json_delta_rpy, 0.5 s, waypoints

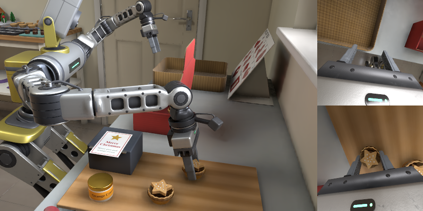R 560 -407 29, 25 -5 -97, -18 -98 0, 51. L 394 336 171, 33 -17 -93, -13 -98 14, 73. Base. Camera 508 -1034 480, -6 91 -40, 100 8 2

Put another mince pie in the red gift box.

{"right": {"position": {"x": 0.2, "y": 0.4, "z": 38.8}, "grip": 0.45}}
